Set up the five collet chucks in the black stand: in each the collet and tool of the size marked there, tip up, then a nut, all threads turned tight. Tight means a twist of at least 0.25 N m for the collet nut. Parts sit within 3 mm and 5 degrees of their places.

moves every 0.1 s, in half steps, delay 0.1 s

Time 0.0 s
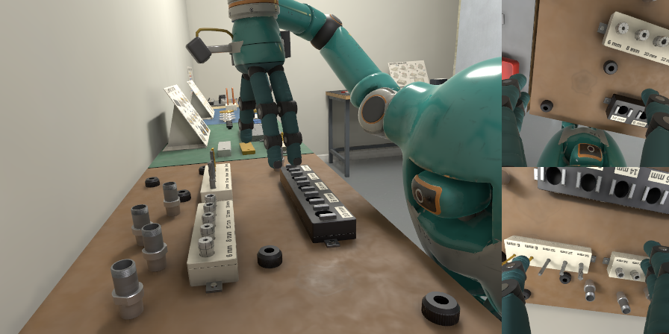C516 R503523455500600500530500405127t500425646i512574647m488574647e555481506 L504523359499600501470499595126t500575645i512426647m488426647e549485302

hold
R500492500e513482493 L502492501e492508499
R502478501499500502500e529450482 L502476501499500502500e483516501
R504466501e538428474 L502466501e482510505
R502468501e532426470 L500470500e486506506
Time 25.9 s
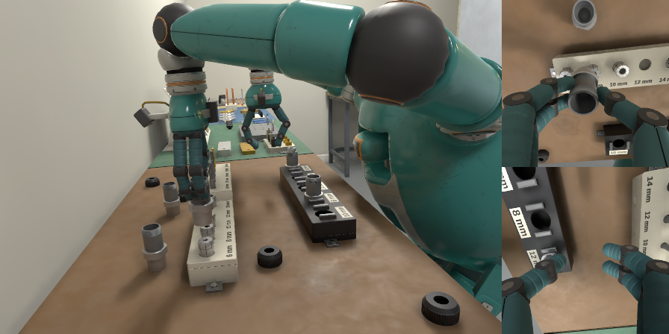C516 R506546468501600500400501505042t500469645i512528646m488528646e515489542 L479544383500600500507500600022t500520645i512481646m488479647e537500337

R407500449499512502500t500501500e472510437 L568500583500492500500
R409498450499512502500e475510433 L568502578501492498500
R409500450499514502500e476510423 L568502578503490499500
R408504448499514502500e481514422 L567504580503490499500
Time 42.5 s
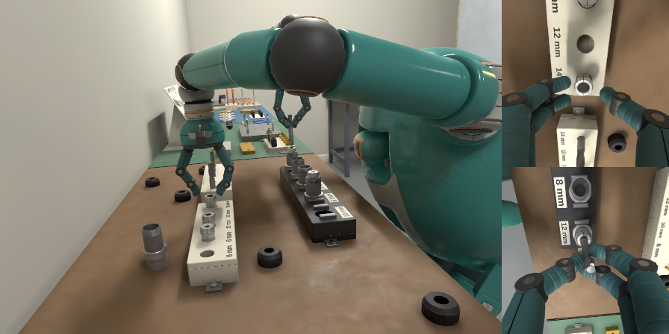C516 R526537481493600494401493491000t500491645i512512647m488500643e528485559 L475559422500600500400500492031t500524645i512476646m488476646e519500362

R498504499 L500512500t500493498i500506499m500506499
R498504499 L500512500t500502501i500499501m500499501
R500506500 L500510500t500503501m500499501
R502508501 L500508500t500498502i500504501m500503501
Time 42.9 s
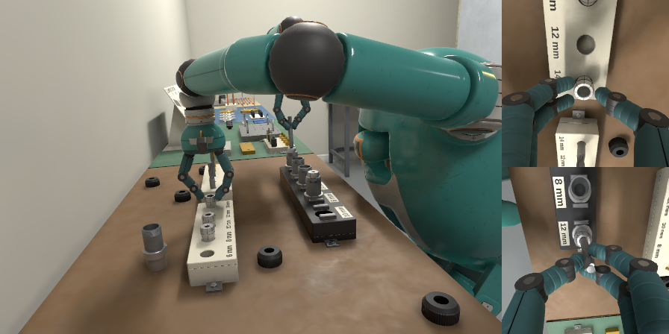C516 R526538481493600494401493491000t500491645i512512647m488500643e528485559 L475562422500600500400500492022t500520644i512480646m488480646e519501362

R502508501 L500506500t500496501i500505500
R500508500 L500504500t500495500i500506500m500505500
R500508500 L500504500t500494500i500506500m500505500
R500508500 Lt500499500i500501500m500505500
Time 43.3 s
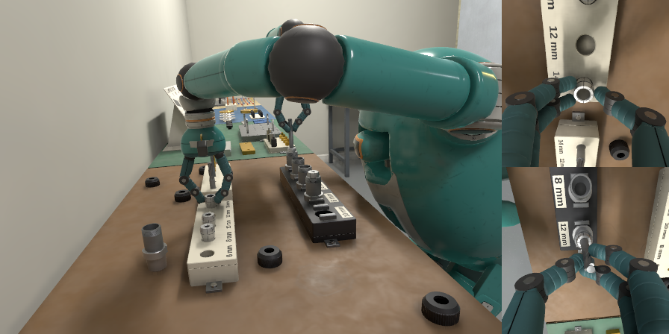C516 R526540481493600494401493491000t500491645i512512647m488500643e527486559 L475563422500600500400500492019t500519646i512482647m488482647e519501362

R500508500 Lt500495498i500504498m500503499
R500510500 Lt500489495i500509496m500507497
R500510500 Lt500486494i500511496m500509496
R500510500 Lt500489496i500509497m500507497
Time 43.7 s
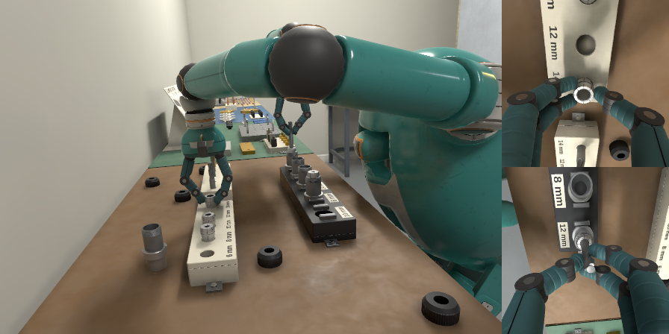C516 R526542481493600494401493491000t500491645i512512647m488500643e527487559 L475563422500600500400500492016t500517645i512484647m488484647e519501362

R500510500
R500512500
R500512500
R500510500e502498501
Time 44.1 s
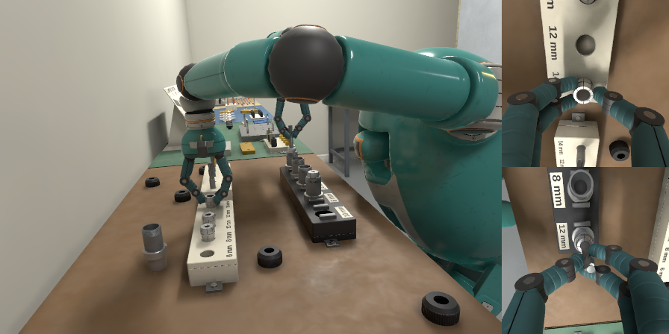C516 R526544481493600494401493491000t500491645i512512647m488500643e526488559 L475563422500600500400500492016t500517645i512484647m488484646e519501362

R500510500
R500508500
hold
hold
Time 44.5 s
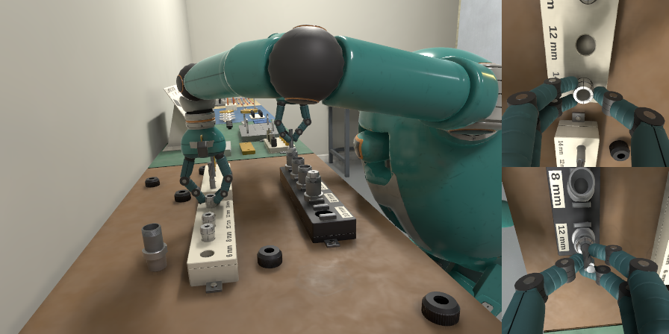C516 R526547481493600494401493491000t500491645i512511647m488500643e526488559 L475563422500600500400500492016t500517645i512484647m488484646e519502362

hold
Rt500506497i500489496m500498499 L500480500
Rt500501500i500498500m500499500 L506460502
Rt500499500i500501500m500501500 L524448510
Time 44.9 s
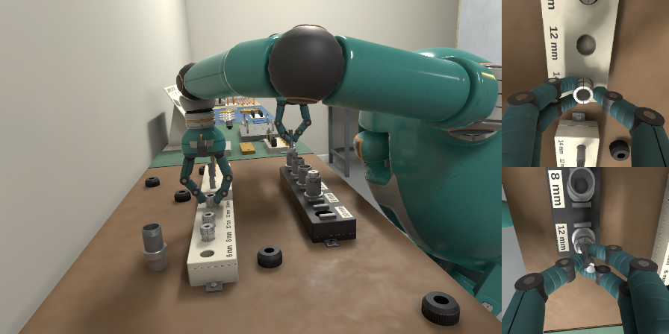C516 R526547481493600494401493491000t500491645i512512647m488500643e526488559 L475562422500600500400500492016t500517645i512484647m488484646e519501362

Rt500498500i500502500m500503500 L549448518e515464492
R502498501t500497499i500503499m500504500 L572458525t500489496e519462487
R500494500t500494500i500506499m500510501 L591472531t500487495i500510496m500509497
R500480500t500491500i500508499m500514502 L596480535t500486494i500512496m500510497
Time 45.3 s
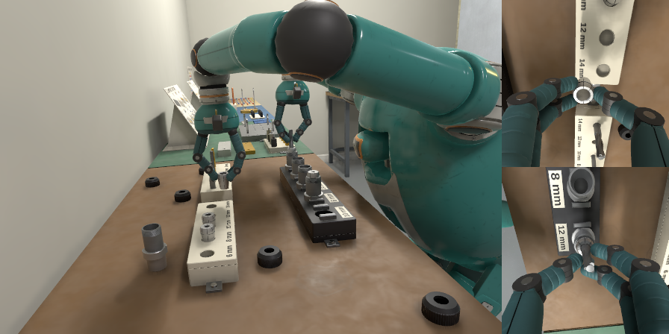C516 R526547481493600494401493491003t500488645i512514647m488502643e526488559 L485551425499600500400499493016t500517645i512484647m488484646e522494360

R497464501503500499500i500505500m500513503 L596480535m500510496
R483450507503502497500i500501500m500509502 L598480535t500485494
R464444514501506498500m500505501 L599482533t500486494
R438470522501510498500 L596484535e506468521
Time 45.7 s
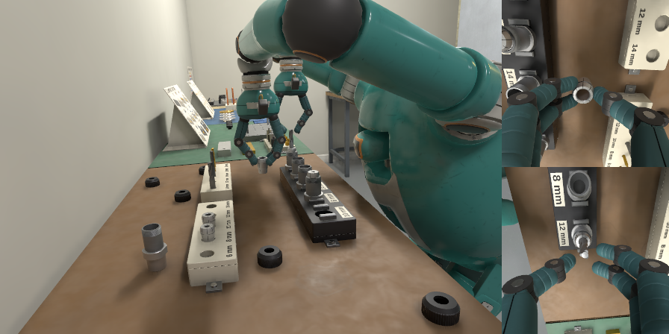C516 R524539482494600495401494492022t500480645i512520646m488516646e527486559 L507547433499600500400499492015t500516645i512484647m488485646e524488361

R419502531501514496500m500502500 L592488533
R411520537503514497500e499520510 L568502524
R407522535503514499500e498516508 L543512516
R409522534502514501500 L521510507
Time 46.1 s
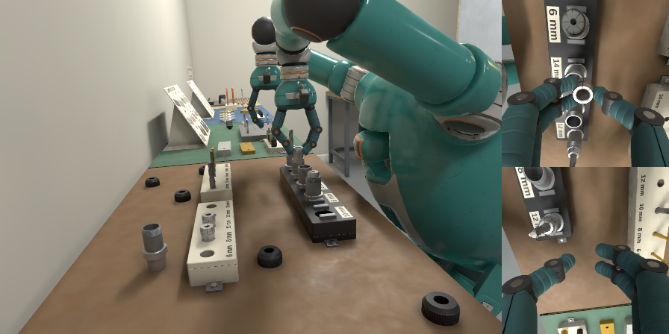C516 R506538489497600497400497502023t500479645i512520646m488519646e528490562 L527546440499600500400499493015t500516645i512484647m488485646e525482367

R411522535503514499500
R409522534503514499500
R409524534503514499500t500503500i500497500m500497500
R414526533502514501500i500498500m500498500
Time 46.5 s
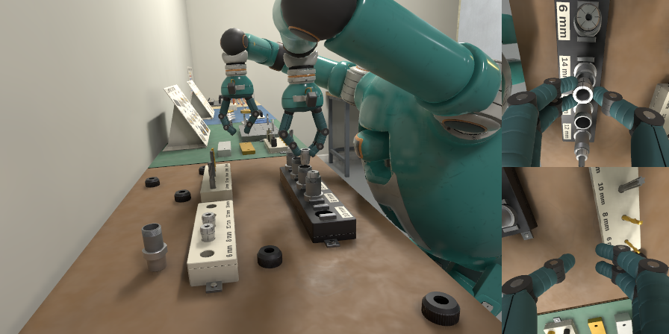C516 R488542496498600498401499512023t500479645i512519646m488519646e525493561 L529547441500600500400500493015t500516645i512484647m488485646e524482367

R419526531502514501500i500498500e480514483
R438526522503510499500t500503499i500497499m500498499e483506482 L499500502502500501500
R463524511502506501500t500508497i500493498m500493498
R484514505t500501500i500499500m500499500
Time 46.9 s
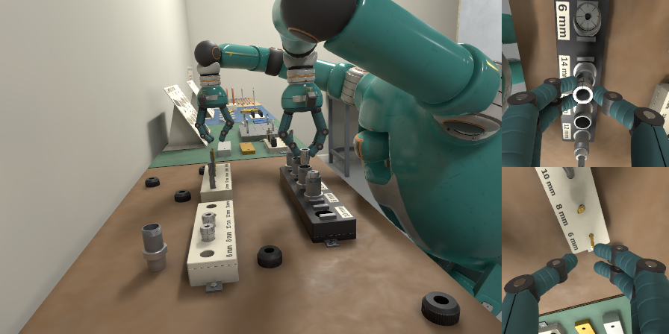C516 R471548502500600499402501521018t500483645i512517646m488517646e521497557 L528547441500600500400500493015t500516645i512484647m488485646e524483367

Rt500504499i500497499m500497499
R500500500500500500500t500496502i500503501m500503501
hold
Rm500503502
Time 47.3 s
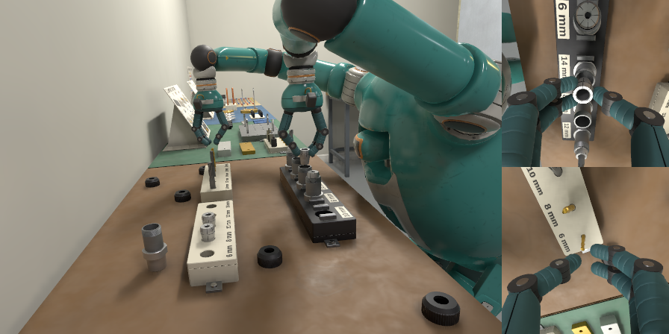C516 R469549503500600500403500523011t500486644i512514645m488514645e520497557 L528547441500600501400500493015t500516645i512484647m488485646e524483367

R501502498m500501501 L501502498
R503516499 L501508498
R504534499t500501500i500498500m500498500 L499516497
R502540501t500504499m500497499 L498522499
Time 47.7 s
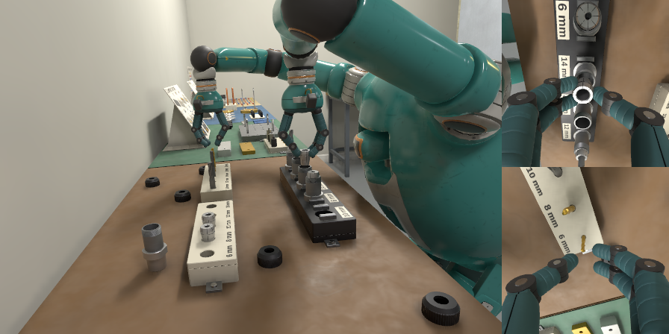C516 R469551503500600500403500523017t500483645i512516646m488517647e520498557 L528547441500600501400500493015t500516645i512484647m488485646e524483366

R499538502t500501500m500498500 L500524500
R500528500t500504499i500498500m500497499 L500520500
R500516500t500502501m500498501 L500514500i500513495
R500506500t500503501i500496501m500496501 L500508500t500491497i500510497m500506498
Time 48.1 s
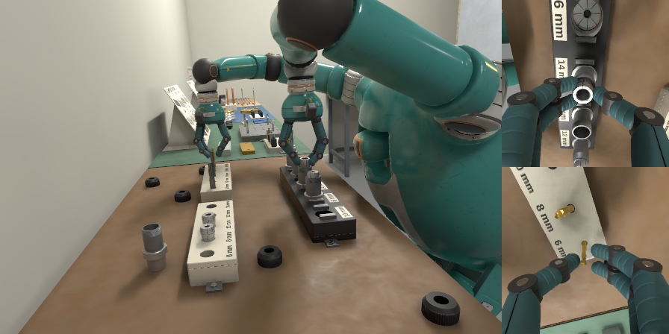C516 R469559503500600500403500523011t500486645i512514646m488514646e520501558 L528553441500600501400500492015t500516645i512484647m488485646e523486367

R500504500t500503501m500496501 Lt500490496i500510496m500507498
Rt500505500i500496500m500494500 Lt500488495i500511496m500508497
R500502500t500506500i500494500m500494500 Lt500486494i500512496m500509497
Rt500505500i500494500m500494500 Lt500485494
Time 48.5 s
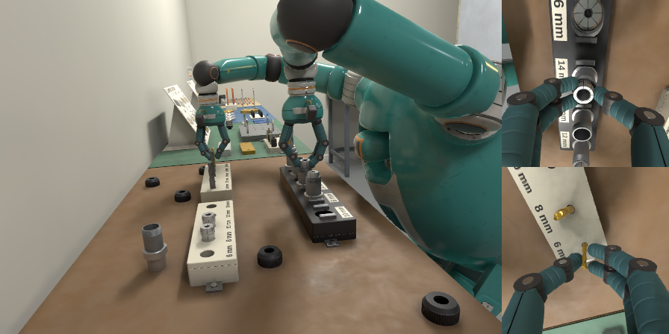C516 R470560503500600500403500523004t500490646i512510647m488510647e520501558 L528553441500600501400500493015t500517645i512484646m488485646e523486367

Rt500501499i500499499m500498499
Rt500506496i500495497m500496497
Rt500511494i500491495m500493496
Rt500514493i500488495m500491496
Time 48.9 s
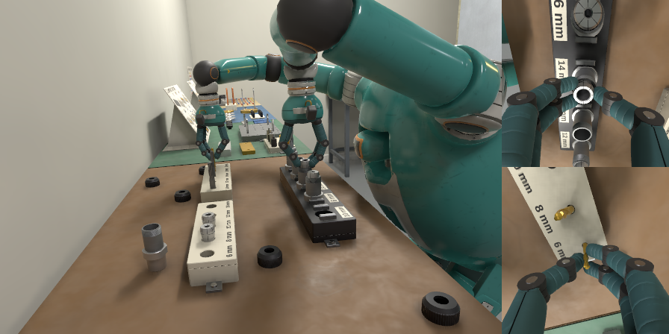C516 R470560503500600500403500523000t500493645i512509647m488504645e520501558 L528553441500600501400500493015t500516645i512484646m488485646e523486367

Ri500488495m500492496
Lt500489496i500509497m500507498
R498494499 Lt500496499i500503499m500502499
R498484499i500487494m500493497 L500500500t500501500i500499500m500499500
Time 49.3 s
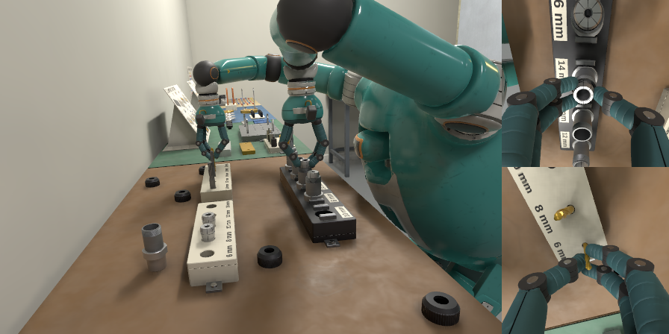C516 R470560503500600500403500523000t500495644i512508646m488502645e520501558 L528553441500600501400500493015t500517645i512484646m488485646e523486367

R500470500 L500498500t500502500i500498500m500498500
R500460500 L500496500t500503499i500497500m500497500
R500456500 L500494500t500503500i500496500m500496500
R500456500 L500494500t500506500i500494500m500493500
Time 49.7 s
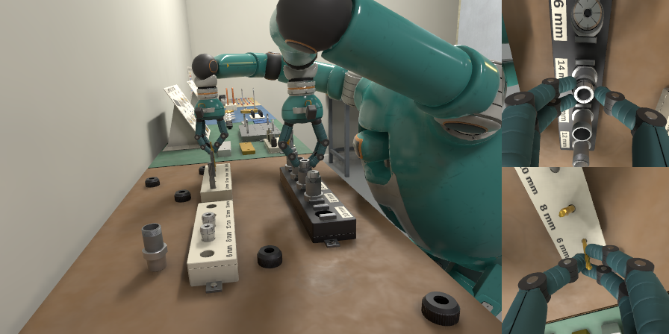C516 R469553503500600500403500523000t500495644i512508646m488501645e520499557 L528552441500600501400500493021t500520645i512481646m488482646e523485366

R500464500 L500492500
R500476500 L500488500
Lm500498501
hold
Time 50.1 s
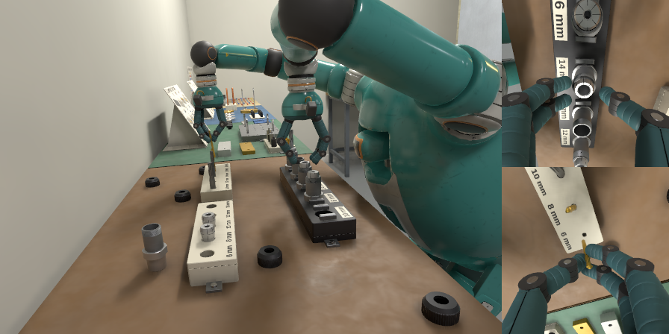C516 R469546503500600500403500523000t500495644i512508646m488501645e520497557 L528551441500600501400500493032t500525646i512476647m488476646e523485366

R500500500
hold
R501500496 L498498499
R512498483 L492484491
R528494465499500502500 L479474479
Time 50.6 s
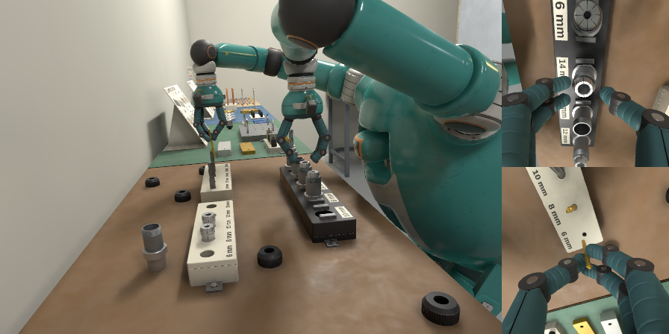C516 R470546502500600500403500523000t500495644i512508646m488501645e520497556 L528550441500600500400500493033t500525646i512476647m488475647e524484365

R543490442e498480487 L460482456
R555488427499500502500e492480479 L441498435
R560488418499500502500e486482470 L432508424498502499500
R562488417499500502500 L430510423
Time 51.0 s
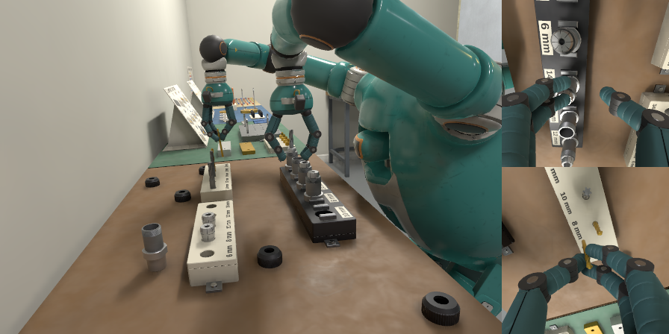C516 R478544491498600500403499523000t500495644i512508646m488501645e519494554 L520547432500600501400500492033t500525646i512476647m488475647e527486357

R561488419 L430512423
R561488419497500501500 L432512424
R562488417 L432512424
R562486417499500502500t500511495e483474440 L430512423500500500500e520514469
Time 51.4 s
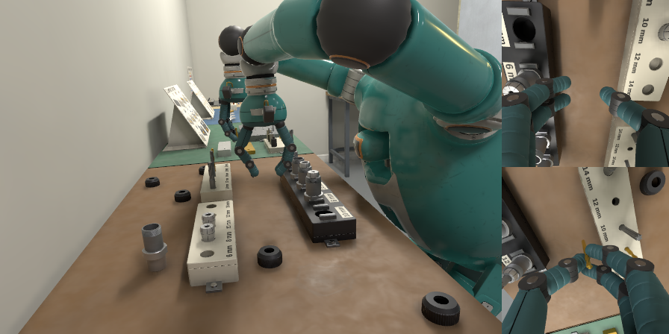C516 R494541471496600499403497523000t500495644i512508646m488501645e514489541 L502549412500600500400500493033t500525646i512476647m488475647e533493343

R562488417e486470433 L430512423
R561488419 L432510424
R561488419497500501500 L433512426
R561488419 L436518431
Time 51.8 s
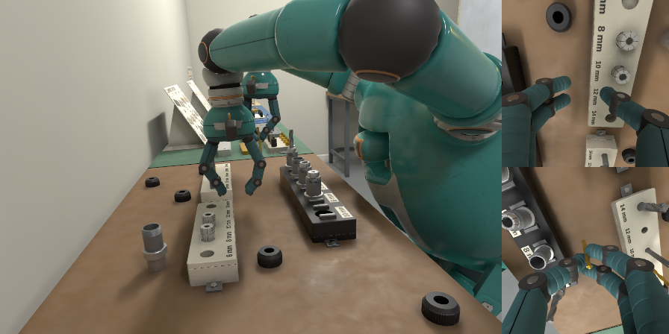C516 R506539455495600499403496523000t500495645i512508646m488501645e512484529 L489552397501600501400501494033t500526646i512476647m488475647e536495339

R562486417499500502500 L450520446
R561488419499500502500e506472414 L469522465
R561488419497500501500e512474416 L486514485
R558490424497500501500e517476419
